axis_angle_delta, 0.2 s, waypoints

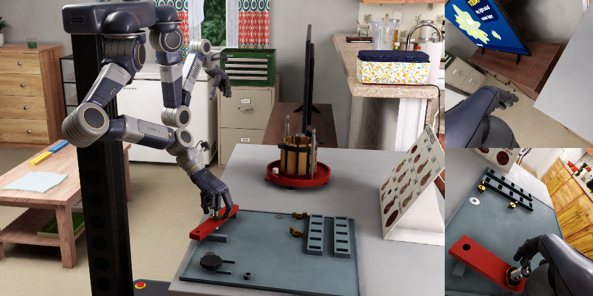R 361 -280 65, 0 0 -100, 94 -33 0, 47, tips 15 16 124, 23 78 125, 6 78 125, -10 40 66, -21 39 60. L 238 449 255, 0 -9 -100, -48 -87 8, 96, tips 15 12 123, 21 -106 124, 4 -106 125, -13 -107 122, -28 -104 102. Base. Camera 629 -1590 715, -18 93 -32, 98 18 -1

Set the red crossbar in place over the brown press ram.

right position: 0.0 0.0 -1.4; gripper: 4.7; thumb: 0.0 0.0 0.0; index: 0.0 0.0 0.0; middle: 0.0 0.0 0.0; ring: 0.0 0.0 -0.1; little: 0.0 0.0 0.0
left rotation: -0.98 0.09 0.20 0.1
base: 0.0 0.0 0.0
